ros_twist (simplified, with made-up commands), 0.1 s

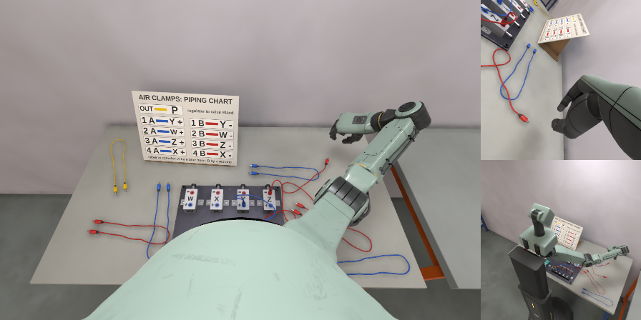R 647 -394 152, 29 -12 -95, 44 90 2, 9, tips 20 36 148, 21 77 150, 8 52 89, -13 48 80. Base. Head 0 56. Camera 101 0 811, 56 0 -83, 0 -100 0

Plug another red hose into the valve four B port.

twist: {linear: {x: 0.004, y: 0.000, z: -0.087}, angular: {x: 0.00, y: 0.00, z: 0.00}}
gripper: {position: 0.009}
thumb: {thumb_x: 0.000, thumb_y: 0.000, thumb_z: 0.000}
index: {index_x: 0.000, index_y: 0.000, index_z: 0.000}
middle: {middle_x: 0.000, middle_y: 0.000, middle_z: 0.000}
ring: {ring_x: 0.000, ring_y: 0.000, ring_z: 0.000}
cmd_vel: {linear: {x: 0.000, y: 0.000}, angular: {z: 0.00}}
head: {pan: 0.00, tilt: 0.00}
